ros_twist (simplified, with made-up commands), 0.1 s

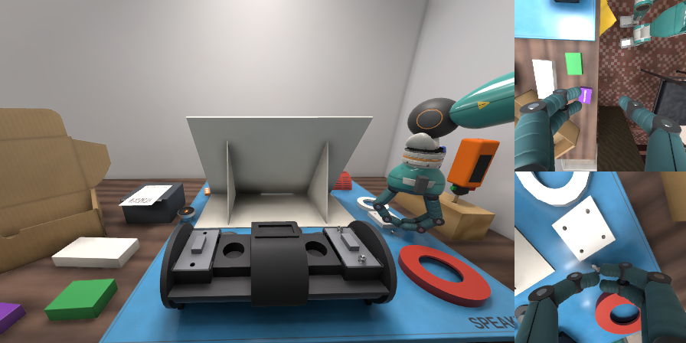R 478 -391 837, -1 0 -100, -61 -79 1, 0, tips 0 -9 129, 12 8 130, -12 6 130. L 359 260 985, 0 0 -100, -99 15 0, 53, tips 0 36 146, 12 -35 146, -12 -34 147. Base. Head -9 19. Camera 200 -15 1084, 93 -15 -32, -16 -99 0

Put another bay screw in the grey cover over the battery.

right_twist: {linear: {x: 0.036, y: -0.021, z: -0.007}, angular: {x: 0.00, y: 0.00, z: 0.00}}
right_gripper: {position: 0.000}
right_thumb: {thumb_x: 0.000, thumb_y: 0.000, thumb_z: 0.000}
right_index: {index_x: 0.000, index_y: 0.000, index_z: 0.000}
right_middle: {middle_x: 0.000, middle_y: 0.000, middle_z: 0.000}
left_twist: {linear: {x: 0.000, y: 0.000, z: 0.000}, angular: {x: 0.00, y: 0.00, z: 0.00}}
left_gripper: {position: 0.053}
left_thumb: {thumb_x: 0.000, thumb_y: 0.000, thumb_z: 0.000}
left_index: {index_x: 0.000, index_y: 0.000, index_z: 0.000}
left_middle: {middle_x: 0.000, middle_y: 0.000, middle_z: 0.000}
cmd_vel: {linear: {x: 0.000, y: 0.000}, angular: {z: 0.00}}
head: {pan: 0.00, tilt: 0.00}
